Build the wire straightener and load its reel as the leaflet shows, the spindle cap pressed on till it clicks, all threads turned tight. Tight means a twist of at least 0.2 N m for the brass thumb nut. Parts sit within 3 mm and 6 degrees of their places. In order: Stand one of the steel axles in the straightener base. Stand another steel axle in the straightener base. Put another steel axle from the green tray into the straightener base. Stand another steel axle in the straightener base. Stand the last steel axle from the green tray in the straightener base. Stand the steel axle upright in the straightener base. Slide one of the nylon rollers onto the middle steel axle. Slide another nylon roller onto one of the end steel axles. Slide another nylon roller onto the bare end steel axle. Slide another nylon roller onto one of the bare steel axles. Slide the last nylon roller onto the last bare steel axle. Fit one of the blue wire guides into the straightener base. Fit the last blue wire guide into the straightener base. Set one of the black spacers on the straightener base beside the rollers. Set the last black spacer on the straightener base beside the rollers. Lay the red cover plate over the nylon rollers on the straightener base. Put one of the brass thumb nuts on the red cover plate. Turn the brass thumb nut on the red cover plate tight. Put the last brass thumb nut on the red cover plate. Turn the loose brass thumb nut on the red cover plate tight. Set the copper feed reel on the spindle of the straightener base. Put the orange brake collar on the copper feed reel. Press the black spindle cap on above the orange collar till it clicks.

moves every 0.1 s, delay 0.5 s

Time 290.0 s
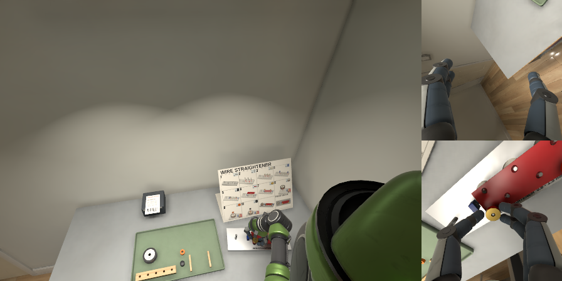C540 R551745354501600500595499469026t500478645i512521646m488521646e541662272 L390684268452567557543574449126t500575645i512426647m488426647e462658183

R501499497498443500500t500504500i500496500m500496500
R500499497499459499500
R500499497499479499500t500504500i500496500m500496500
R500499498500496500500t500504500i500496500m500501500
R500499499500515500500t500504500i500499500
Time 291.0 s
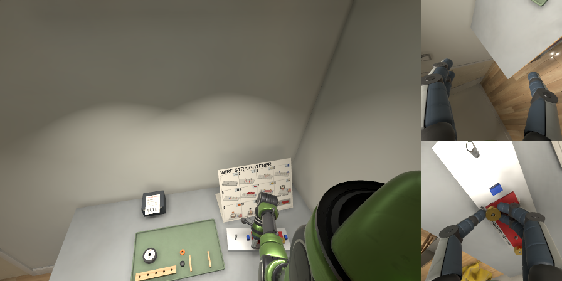C540 R551745353500600500544500590020t500482645i512518646m488520647e543659289 L390684268452567557543574449126t500575645i512426647m488426647e463658182

R500499500501562500500t500507497m500494498
R500499500501562500500t500508497i500496499m500493498
R500499500501563500500
R501499500501563500500t500509497i500494499m500492498
R501499500501563501500
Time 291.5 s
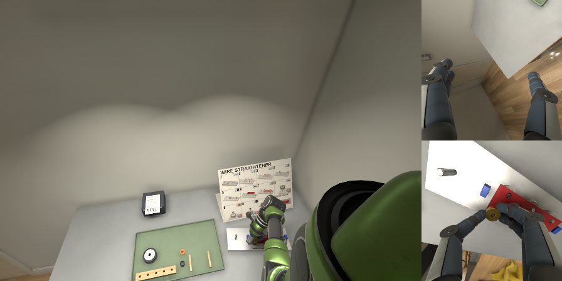C540 R551745354501600500591499541017t500483645i512516645m488518646e544661281 L390684268452567557543574449126t500575645i512426647m488426647e462658182

R501499500502562500500i500494498
R501500500502562500500
R502500499502562499500
R502499499502558500500
R501499499502552500500t500508498i500496499m500493498
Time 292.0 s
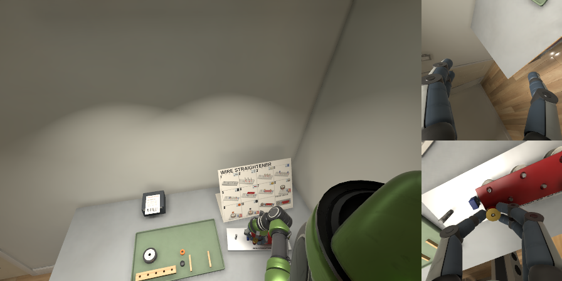C540 R551745354501600499592498462017t500483645i512516646m488518646e541663270 L390684268452567557543574449126t500575645i512426647m488426647e463658183

R501498500502535500500t500503499i500498499m500497499
R500497500t500500499i500501500m500501500
R500497500500495500500t500498500i500502500m500502500
R500498500500477500500t500497500i500503500m500503500
R499499500499460500500t500497500
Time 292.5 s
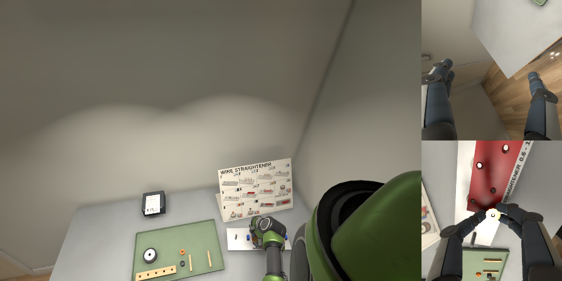C540 R552745354501600499528498404016t500483645i512515646m488518646e537663258 L390684268452567557543574449126t500575645i512426647m488426647e463658183

R498499500500448500500
R498499500500440500500i500502500
R498499500501435501500t500499500i500502500
R499499500500432501500t500499500i500502500
R499499499500431501500t500499501
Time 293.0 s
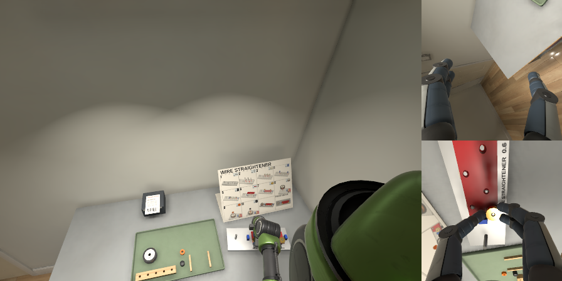C540 R552744354500600499508499400021t500481645i512518646m488521647e537663256 L390684268452567557543574449126t500575645i512426647m488426647e462658183

R499499499499431501500
R499499498499431501500t500499500
R499499498498431501500i500501500
R500499497498431500500
R500499496498431500500
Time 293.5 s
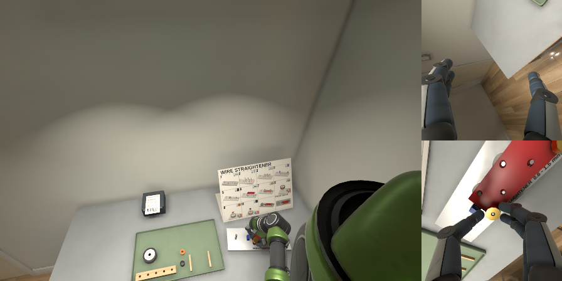C540 R551744354502600500585499447026t500478645i512521646m488522647e540663268 L390684268452567557543574449126t500575645i512426647m488426647e463658183

R501500496498431500500m500499500
R501500497498440500500t500504500i500496500m500495500
R502500497498455500500
R501500498499473500500t500504500i500496500m500495500
Rt500504500i500496500m500500499
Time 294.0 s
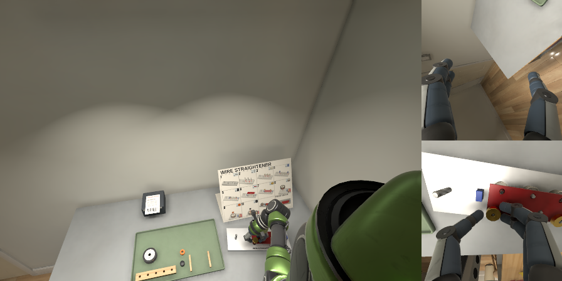C540 R551744354501600501591499542028t500477645i512522646m488522647e544660283 L390684268452567557543574449126t500575645i512426647m488426647e462658182

R500500499500495499500t500499500i500496500
Rt500501500i500499500m500498500
Rt500505498i500497499m500494499
Rt500508497i500495498m500492498
R500499499500504500500
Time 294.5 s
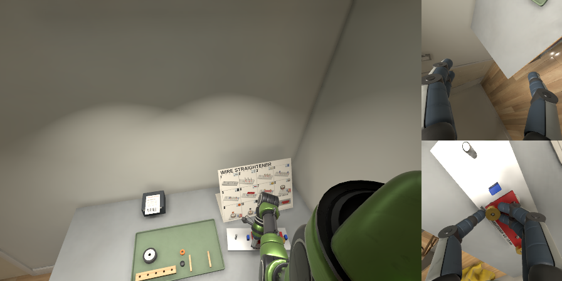C540 R551745353500600500543500590021t500480645i512518646m488518647e543659289 L390684268452567557543574449126t500575645i512426647m488426647e463658182

R500499499500516500500t500507498
R500499499500532500500
R500499499501547500500t500507498
R500499500501557500500m500493498
R500499500501562500500t500508497i500495498
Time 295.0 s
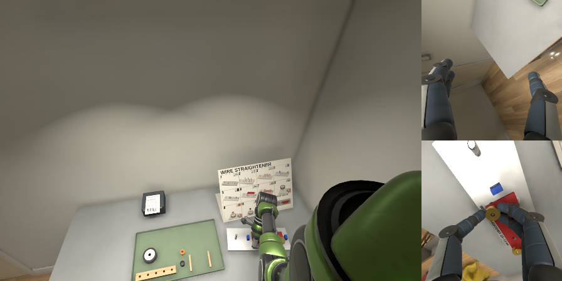C540 R551745353501600500540500591019t500481645i512517646m488518647e543659290 L390684268452567557543574449126t500575645i512426647m488426647e463658182

R499499500501564501500t500509497i500494498m500492498
R499499500501565501500t500510496m500491497
R500499500501565501500
R500499500501564500500
R500499500501564500500t500508497m500491497
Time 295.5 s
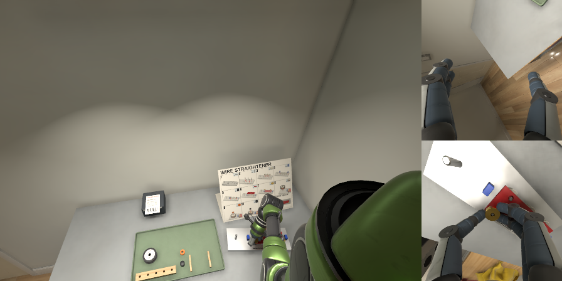C540 R551745353501600500582499557019t500481645i512517646m488517646e544660284 L390684268452567557543574449126t500575645i512426647m488426647e463658182

R500499500502564500500t500509497
R500499500502564500500m500490497
R500499500502563499500
R501499500502562499500
R500499500502557499500
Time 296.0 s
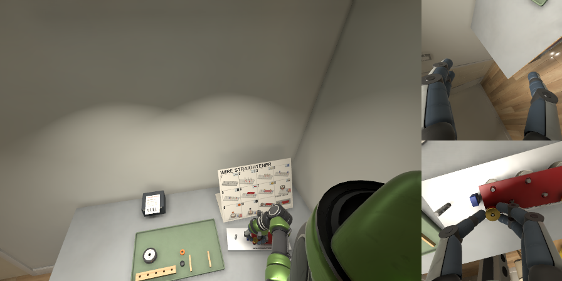C540 R551745354501600499597499477018t500482644i512516646m488517647e541662273 L390684268452567557543574449126t500575645i512426647m488426647e462658183

R500499500502549499500t500507498i500496499m500493498
R500498500502532499500t500502499i500499499m500498499
R500497500501514499500t500499500i500501500m500501500
R500497500501491499500t500498500i500502500m500502500
R500497500500473499500t500497500i500502500m500502500
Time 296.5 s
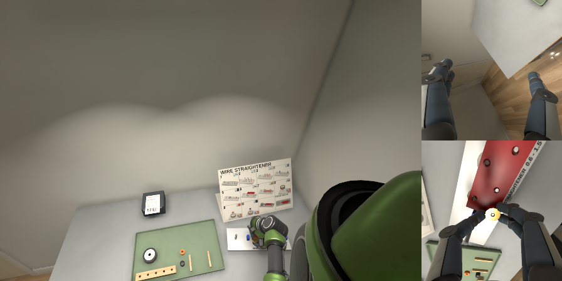C540 R551745354500600498533498406018t500482645i512516646m488517647e537663258 L390684268452567557543574449126t500575645i512426647m488426647e462658183

R500498499500457500500t500498500
R499499499500446500500
R499500499500439501500i500501500m500502500
R499499500500434501500i500502500
R500499500500432501500t500499500
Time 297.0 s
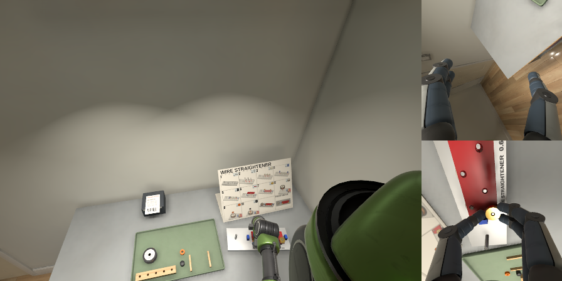C540 R551744354501600500505499400022t500480645i512519646m488520647e537663256 L390684268452567557543574449126t500575645i512426647m488426647e462658183

R500499499500431501500
R500499499499431501500t500499501
R500499498499431501500
R500499498498431500500
R501499497498431500500
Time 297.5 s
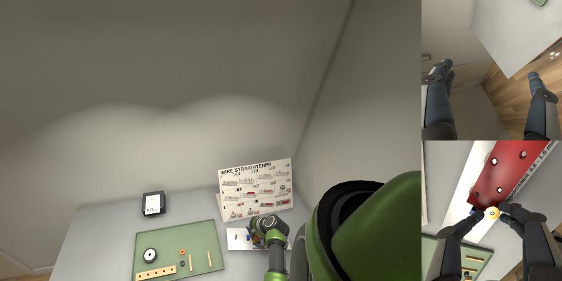C540 R551744354501600499569499427025t500479645i512520646m488522647e538663263 L390684268452567557543574449126t500575645i512426647m488426647e463658183

R501500497498431500500
R501500497498432500500t500503500i500498501m500497500
R501500498498443500500t500506500i500496501m500494500
R501500498499459499500i500495500
R501500498499479499500t500501500i500494500m500494500
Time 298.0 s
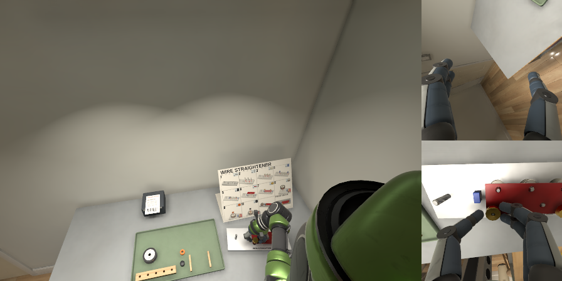C540 R551744354501600501598499517027t500477646i512521646m488522647e543661278 L390684268452567557543574449126t500575645i512426647m488426647e462658183

R501500499500496499500t500503499i500498499m500498499
R500500499500515500500t500507497i500495498m500497498
R499500499500530500500t500511496i500493497m500494497
R499499499500544500500t500512495i500491497m500492497
R499499500500554500500
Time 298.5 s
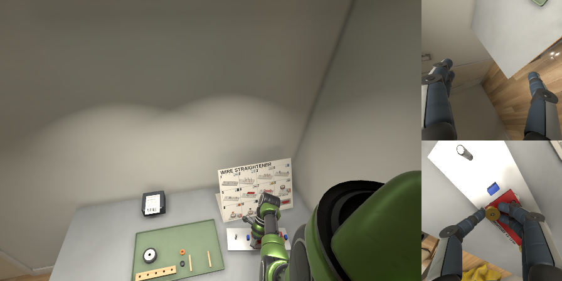C540 R551745353500600500549500587021t500481646i512519647m488518647e544659289 L390684268452567557543574449126t500575645i512426647m488426647e463658182

R499499500501560500500t500511496
R500499500501562500500
R500499500501562500500
R500499500501562501500
R500499501501563501500
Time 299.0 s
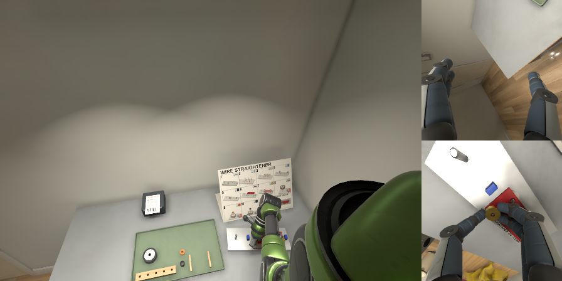C540 R551745353501600500572499570017t500482645i512517647m488516646e544660286 L390684268452567557543574449126t500575645i512426647m488426647e463658182

R500499501501563500500
R500499500501563500500
R500499500502562500500
R501499500502562500500
R501499500502561500500
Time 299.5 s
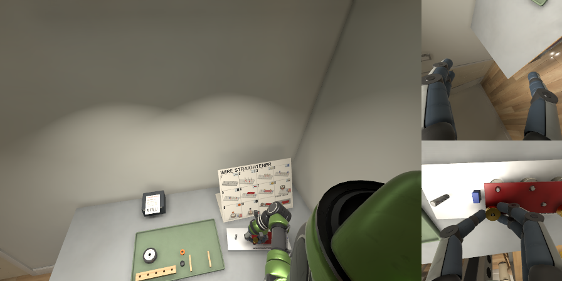C540 R551745354501600499599499488017t500483645i512517647m488516646e542662273 L390684268452567557543574449126t500575645i512426647m488426647e463658183

R501499500501557499500
R501499500501551499500t500509497i500492497m500494498
R500498500502536500500t500504499i500496499m500497499
R500497500502519500500t500499500i500501500m500501500
R500497500501497500500t500498500i500502500m500502500
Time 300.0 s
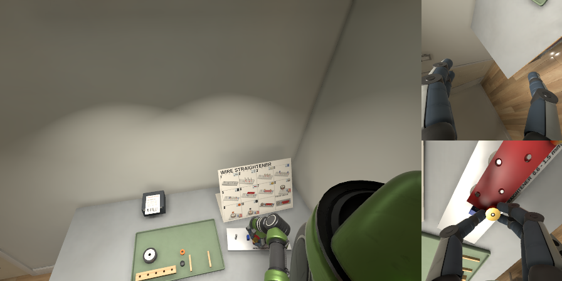C540 R551745354501600499552499415017t500483645i512517647m488516646e537663260 L390684268452567557543574449126t500575645i512426647m488426647e463658183

R500497500500479500500t500497500i500503500m500503500
R500498499500462500500t500497500
R499499499500449500500t500498500m500502500
R499500499500440501500
R499499500500435501500t500499500i500501500
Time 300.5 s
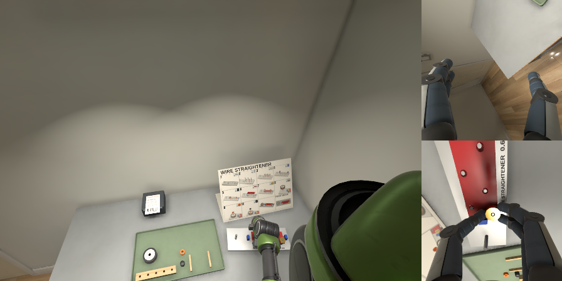C540 R551745354501600500499500400020t500481645i512519647m488518646e537663256 L390684268452567557543574449126t500575645i512426647m488426647e463658183

R499499500500433501500m500501500
R499499499500431501500t500499500
R500499499499431501500m500501500
R500499498499431501500
R500499498498431501500
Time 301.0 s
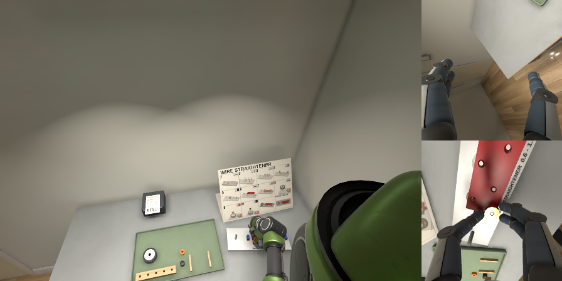C540 R551745354501600499557498418026t500478645i512521647m488521646e538663262 L390684268452567557543574449126t500575645i512426647m488426647e463658183

R500499497498431500500
R501499497498431500500
R501500497498431500500
R501500498498439500500t500505500i500494500m500495500
R500500498498453500500
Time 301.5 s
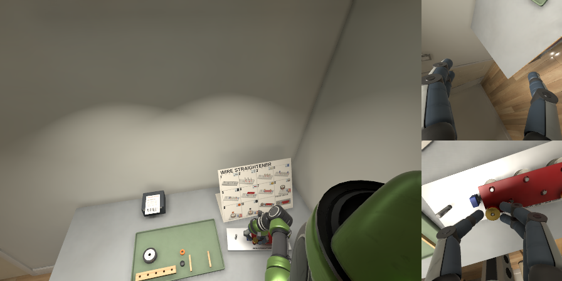C540 R551745354501600501600499502028t500477645i512522647m488522646e543662277 L390684268452567557543574449126t500575645i512426647m488426647e462658183

R500500499499471500500i500494500m500495500
Rt500499500i500494500m500495500
Rt500501500i500498499m500499500
R500499499500498499500t500505498i500497498m500497499
Rt500510497i500494498m500495498
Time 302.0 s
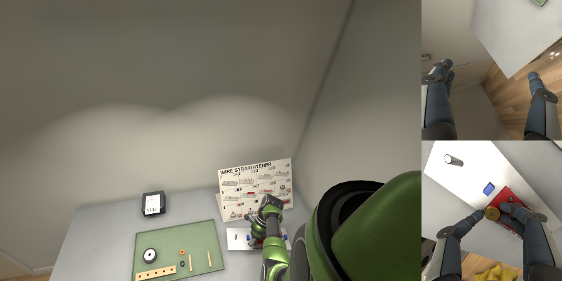C540 R551745353500600501557499582023t500480645i512520647m488520647e544659289 L390684268452567557543574449126t500575645i512426647m488426647e462658182

Rt500512496i500492497m500492497
R500499499500503500500
R500499499500515500500t500507498i500494498m500495498
R500499499500530500500
R500499499501546500500
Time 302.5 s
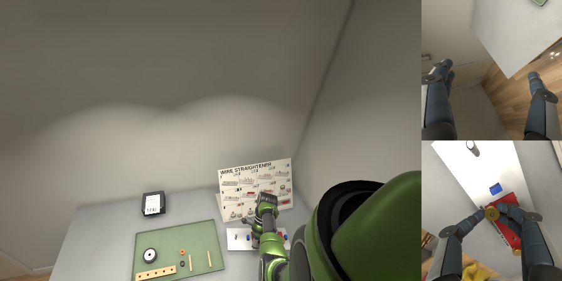C540 R551745353500600500540500591018t500481645i512516647m488517647e543658290 L390684268452567557543574449126t500575645i512426647m488426647e462658182

R500499499501556500500
R500499500501562500500
R500499500501564500500t500508497i500494498m500494498
R500499500501564501500t500510497i500493498m500493498
R500499499501564501500t500509497i500494498m500494498
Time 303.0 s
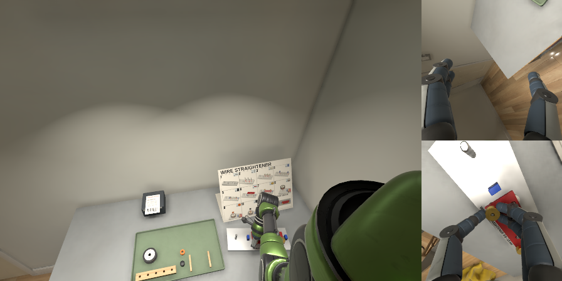C540 R551745353501600500558500582017t500482645i512516647m488517646e544659288 L390684268452567557543574449126t500575645i512426647m488426647e463658182

R500499499501564501500t500507497i500495498m500495498
R500499499501565500500t500508497i500494498
R500500499501565500500t500509497i500493498m500494498
R501499499501564500500t500510497m500493498
R501499499501563499500t500510496i500492497
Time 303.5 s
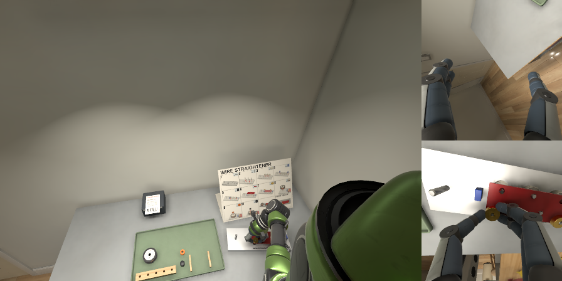C540 R551745354501600499600499507017t500482645i512515647m488517646e543662276 L390684268452567557543574449126t500575645i512426647m488426647e463658183

R501499499501561499500
R500500499502557499500
R500499499502550499500t500508497i500494498m500494498
R500498499502534499500t500503499i500498499m500498499
R500497499501516499500t500499500i500501500m500501500
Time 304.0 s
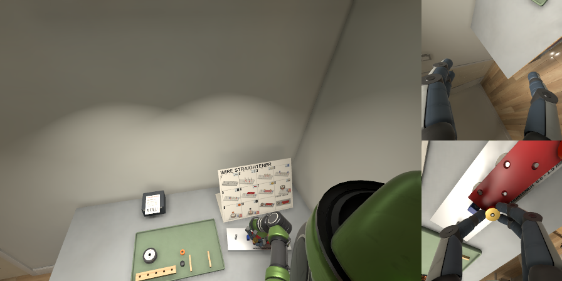C540 R551745354500600499565499424017t500482645i512515647m488516646e538663262 L390684268452567557543574449126t500575645i512426647m488426647e463658183

R500497499500493499500t500498500i500502500m500502500
R500498499500475499500t500497500i500503500m500503500
R500499499500458500500t500497500i500503500m500503500
R500499499500447500500
R500499500500439501500
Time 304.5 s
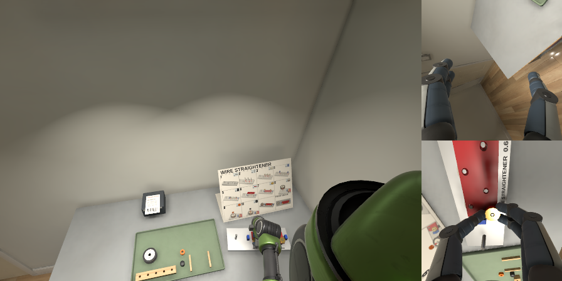C540 R552745354500600499503499400017t500482645i512516647m488517646e537663256 L390684268452567557543574449126t500575645i512426647m488426647e462658183

R500499500500434501500
R500499500500431501500i500502500
R499499500500430501500m500501500
R499499500500429501500
R500499499499429501500
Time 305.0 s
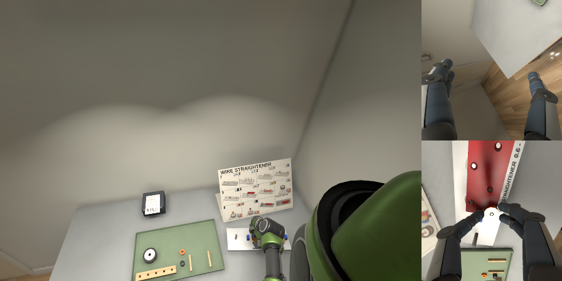C540 R552745354501600499536499407025t500477645i512519647m488520646e537663258 L390684268452567557543574449126t500575645i512426647m488426647e463658183

R500499498498429500500
R501499498498429500500
R501499498498429500500
R501500498498429500500i500498499m500499500
R500500498498439499500t500504500i500494499m500495500
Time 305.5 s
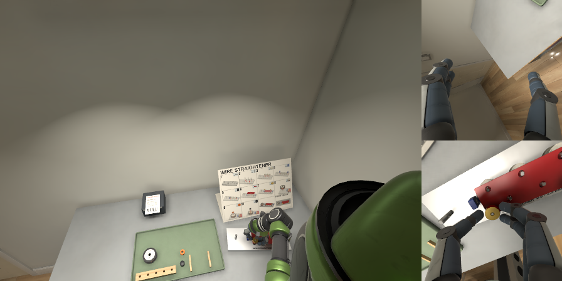C540 R551745354501600501599499488027t500477645i512522647m488521646e542662275 L390684268452567557543574449126t500575645i512426647m488426647e462658183

R500500498498454499500i500495500
Rt500504500i500496500m500495500
R501499499499493500500t500499500i500496500m500495500
R501499499500512500500t500502499i500498499m500498499
R500500499500528500500t500507498i500495498m500496498
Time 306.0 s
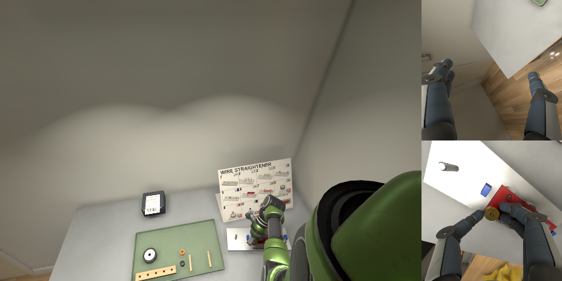C540 R551745353500600501563499578026t500477645i512521646m488521646e544659288 L390684268452567557543574449126t500575645i512426647m488426647e462658182

R500500498501542499500t500512496i500493497m500494497
R500499499501553499500m500493497
R500499499501560500500m500492498
R500499499501564501500
R500499499501565501500
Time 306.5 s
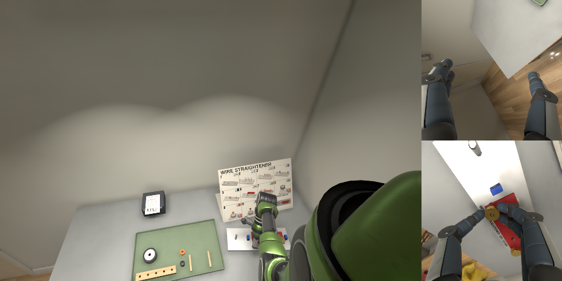C540 R551745353500600500541500591021t500479645i512517647m488517647e543658290 L390684268452567557543574449126t500575645i512426647m488426647e463658182

R500499500501565501500m500492497
R500499500501565500500
R500499499501565500500
R500499499501565500500
R500499499502564500500
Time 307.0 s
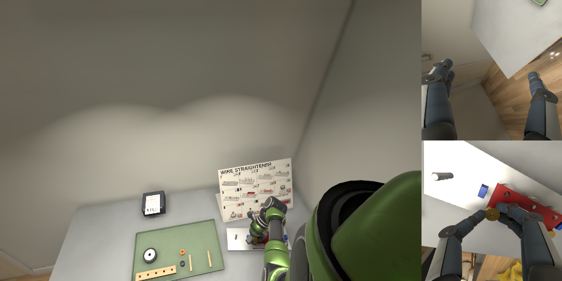C540 R551745353501600500591499541018t500481645i512516646m488517646e544660283 L390684268452567557543574449126t500575645i512426647m488426647e463658182

R500499499502564500500
R500498499502563499500
R501499499502560499500
R500499499502554499500
R500498499502541500500t500505499i500497499m500496499
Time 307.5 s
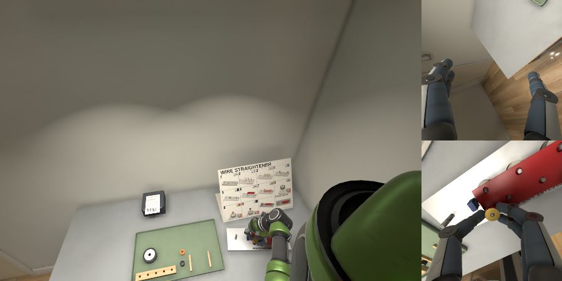C540 R551745354501600499587499452018t500481645i512516646m488517646e540663268 L390684268452567557543574449126t500575645i512426647m488426647e462658183

R500496499t500499500i500501500m500499500
R500496499501502500500t500498500i500502500m500501500
R500497499500482499500t500498500i500503500m500503500
R500498499500465499500
R500499500500451500500
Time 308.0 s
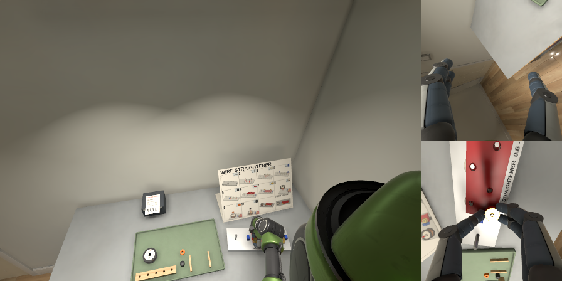C540 R552745354500600499512499401018t500481645i512515646m488517646e537663256 L390684268452567557543574449126t500575645i512426647m488426647e463658182

R500499500500442500500
R499499501500436501500
R499499501501432501500
R500499500500430501500i500502500m500501500
R500499499500429501500m500502500
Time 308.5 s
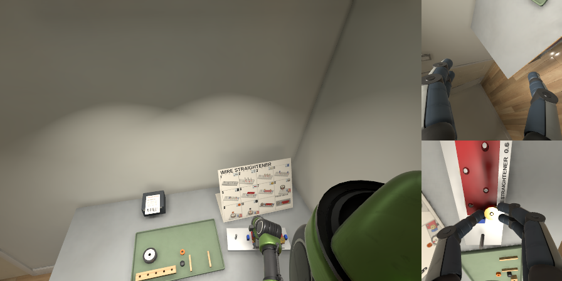C540 R551745354501600499516499401024t500478645i512518646m488519647e537663256 L390684268452567557543574449126t500575645i512426647m488426647e463658183

R500499499499429501500t500499500i500502500
R500499499499429501500
R501499499498429500500
R501499498498429500500
R501500498498429499500
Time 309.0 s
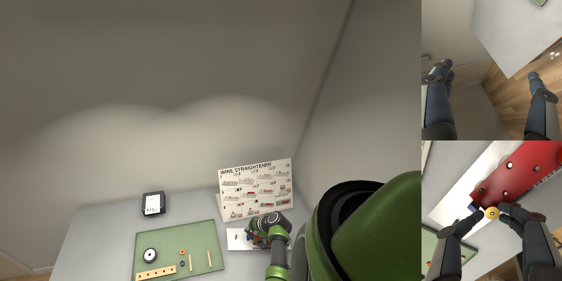C540 R551745354501600500592499460025t500478645i512520646m488520647e541663270 L390684268452567557543574449126t500575645i512426647m488426647e463658183

R500500498498434499500t500505500i500496500m500495500
R500500497498448499500
R500500497499465500500t500505500m500495500
R501500498499482500500t500499500i500496500m500495500
Rt500501500i500499500m500499500
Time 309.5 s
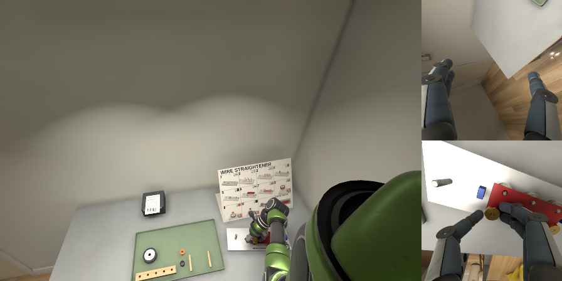C540 R551745354500600501582499558028t500477645i512521646m488522647e544660286 L390684268452567557543574449126t500575645i512426647m488426647e462658182

Rt500505498i500497499m500496498
Rt500510497i500494498m500494497
hold
Rt500506498i500495499
R500499499501511500500m500495499
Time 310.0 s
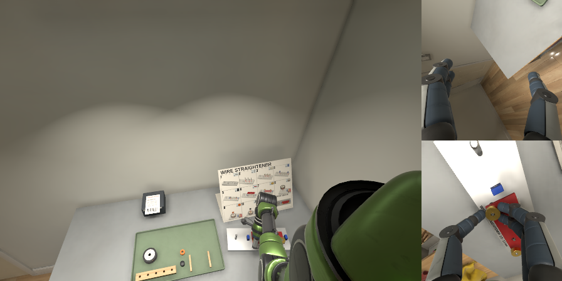C540 R551745353500600500535500594020t500480646i512518647m488517647e543658290 L390684268452567557543574449126t500575645i512426647m488426647e463658182

R499499499501526500500i500495498
R499499499501543500500t500506498
R499499500500555500500
R499499500500562500500
R499499500500565500500t500507498m500494498
R500499500501566500500
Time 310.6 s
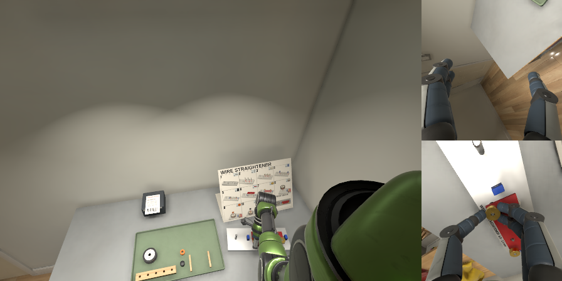C540 R551745353500600500540500592017t500482645i512517646m488516646e543659289 L390684268452567557543574449126t500575645i512426647m488426647e463658182

R500499500501566500500
R500499500501566500500t500508497i500495498
R500499500501566500500i500494498
R500499500502566500500m500493498
R500499500502565500500t500509497m500493497
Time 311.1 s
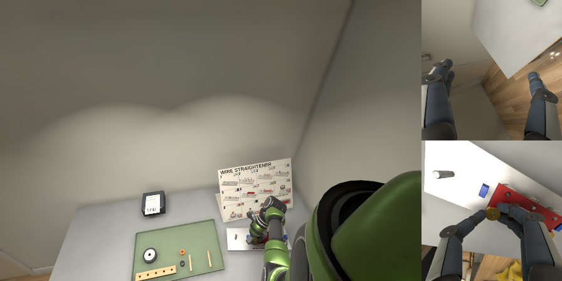C540 R551745353501600499590499544017t500482645i512517646m488516646e544660283 L390684268452567557543574449126t500575645i512426647m488426647e462658183

R500499499502565500500i500493498
R501499499502564500500
R501499499502560500500
R500499499502554499500i500494498
R500498500502540499500t500504498i500497499m500497499
